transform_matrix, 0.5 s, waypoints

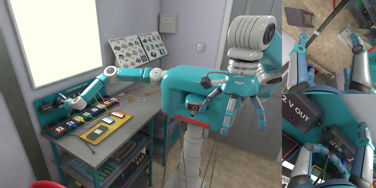R 410 -836 158, 1 -94 -33, -100 -1 0, 8, tips 0 -10 109, 87 0 116, 0 11 109, -87 0 116. L 538 218 488, 0 -1 -100, 0 -100 1, 126, tips 0 73 123, 73 0 123, 0 -73 123, -73 0 123. Base. Camera 989 243 741, -75 -51 -42, -56 83 -2
right matrix: 0.003 -1.000 0.005 0.410 -0.329 -0.006 -0.944 -0.836 0.944 0.001 -0.329 0.158; gripper: 0.008; thumb: 0.000 -0.010 0.109; index: 0.087 0.000 0.116; middle: 0.000 0.011 0.109; ring: -0.087 0.000 0.116
left matrix: 1.000 0.001 0.003 0.538 0.001 -1.000 -0.006 0.218 0.003 0.006 -1.000 0.488; gripper: 0.126; thumb: 0.000 0.073 0.123; index: 0.073 0.000 0.123; middle: 0.000 -0.073 0.123; ring: -0.073 0.000 0.123
base: 0.000 0.000 0.000

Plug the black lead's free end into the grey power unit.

right matrix: 0.003 -1.000 0.007 0.412 -0.329 -0.008 -0.944 -0.815 0.944 0.000 -0.329 0.169; gripper: 0.016; thumb: 0.000 -0.014 0.111; index: 0.096 0.000 0.109; middle: 0.000 0.014 0.111; ring: -0.096 0.000 0.109
left matrix: 1.000 0.001 0.001 0.538 0.001 -1.000 -0.001 0.218 0.001 0.001 -1.000 0.488
